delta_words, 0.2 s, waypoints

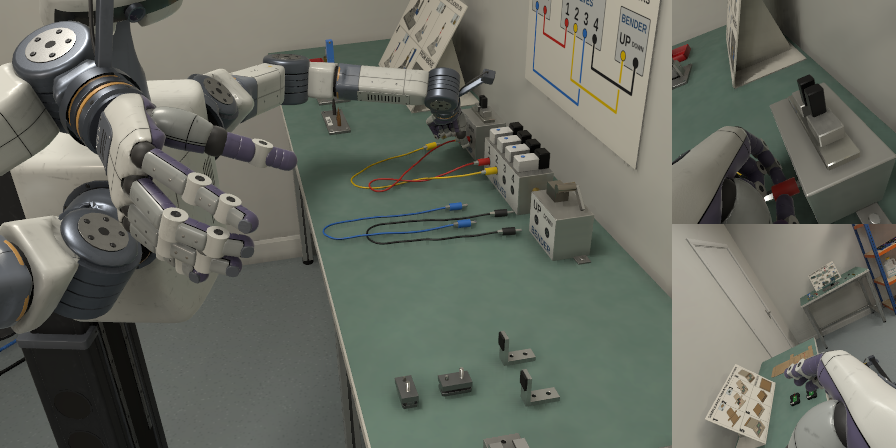R -69 230 451, 92 34 -18, -17 -7 -98, 96, tips 15 -12 123, 21 106 124, 4 106 125, -13 107 122, -28 104 102. L 240 704 1538, 33 94 6, 16 0 -99, 2, tips 17 -35 105, 19 -58 107, 7 -46 62, -10 -43 56, -22 -42 51. Base. Camera 734, -4 50 86, 100 7 0

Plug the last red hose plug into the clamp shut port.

R right 2 down 1 tipaway 0 L right 8 tipaway 0 close 2t503483491i504518488m500500500r500500500l500500500 B500500500
